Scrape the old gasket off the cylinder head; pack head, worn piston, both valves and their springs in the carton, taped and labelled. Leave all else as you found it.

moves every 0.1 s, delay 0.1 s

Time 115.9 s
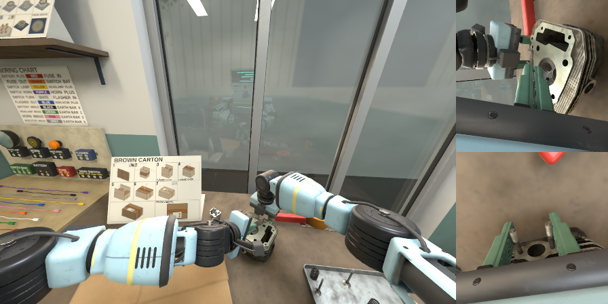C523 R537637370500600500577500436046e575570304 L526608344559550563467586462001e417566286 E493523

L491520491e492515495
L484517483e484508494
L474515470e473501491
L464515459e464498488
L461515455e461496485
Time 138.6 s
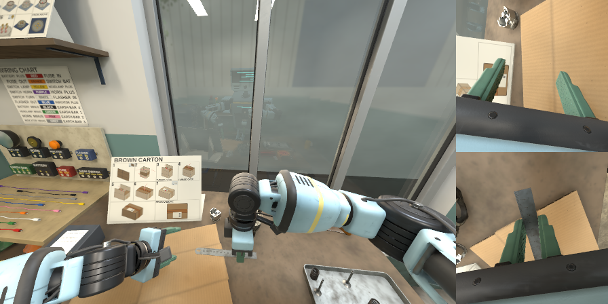C523 R509612320500600500488500401018e584563304 L459617335534565567492574433070e375567257 E493523

R502503489499527501497 L476514499476490506500
R502503490499527500497 L476513498477490506500e511482514
R501503490500527500497 L476513498477490507500
R501503489500527500500 L476513498477490507500
R502503489499527500500 L477512498477490506500
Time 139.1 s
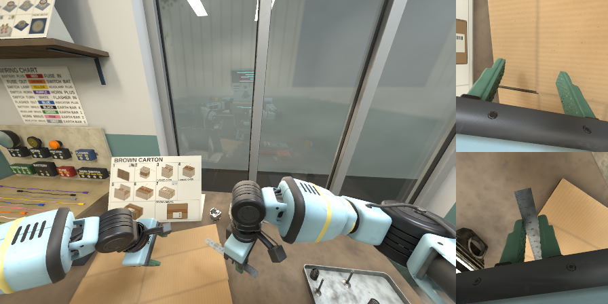C523 R510613314500600501441500419018e586565303 L446625335514592537499537407070e379557264 E493523

R502503490499527500500 L476511498477490506500
R502503490499527500500 L477511497477491506500
R502503489500526500500e503502499 L482509497481493505500
R502503489500526500500e503502499 L491505498490496503500
R502506490499526500497e503505498
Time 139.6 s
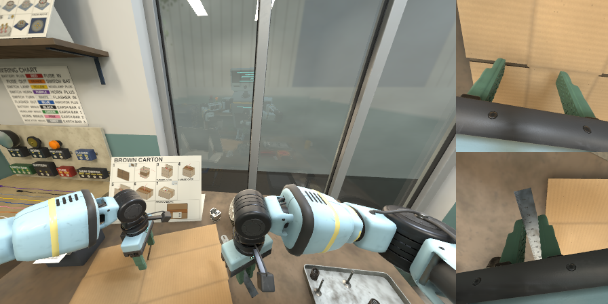C523 R511615308500600501409500458018e588568302 L434630333500600500513500401070e388557272 E493523

R501513491499524500497
R501523494500518500500
R501535497500509500497
R501543499500503500500
R500545500
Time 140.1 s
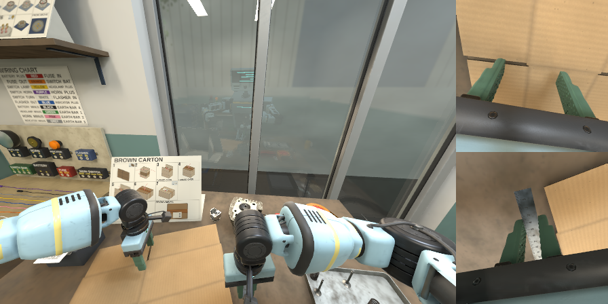C523 R512627305500600500401500488018e589574300 L434631333500600500513500401070e389557273 E493523

R500540500
R500529500e500511496
R500517500500500501514
hold
R500501500500500500500
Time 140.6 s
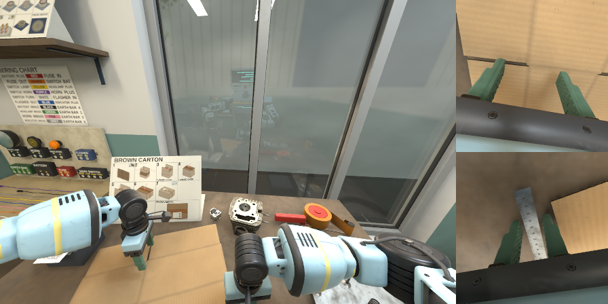C523 R512643305500600500401500489032e589583297 L434631333500600500513500401070e389557273 E493523

hold
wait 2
R500478500
R500456500
R500448500
R503452502500498500538e502474507
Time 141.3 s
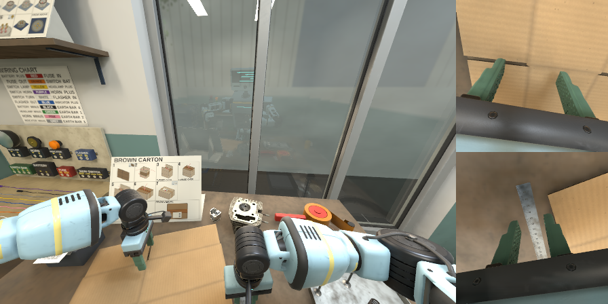C523 R512634305500600500401500489032e589579299 L434631333500600500513500401070e388557273 E493523

R511464510500489500500
R520478519500479500500
R528491527500471499500
R533499534501466499500
R536503536501463500500
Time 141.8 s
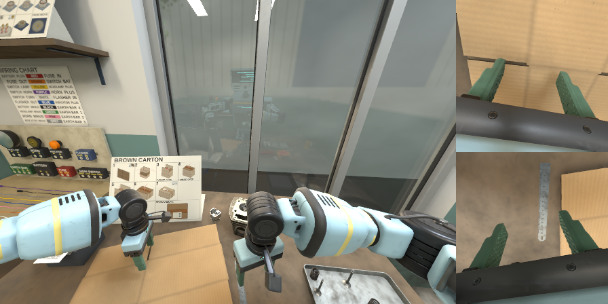C523 R520618313500600500408500462070e596569299 L434631333500600500513500401070e388557273 E493523

R537503536501463500500
R536503536501463500500e518492492
R535503535501462499500e515491493
R536503535501462499500
R536503536501463499500
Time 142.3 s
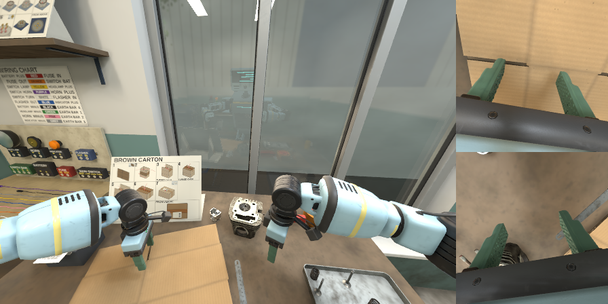C523 R539619332500600500454500411070e607565294 L434631333500600500513500401070e388557273 E493523

R536503536501463500500
R534502534501465500500
R521501520501478500500
hold
R500500500
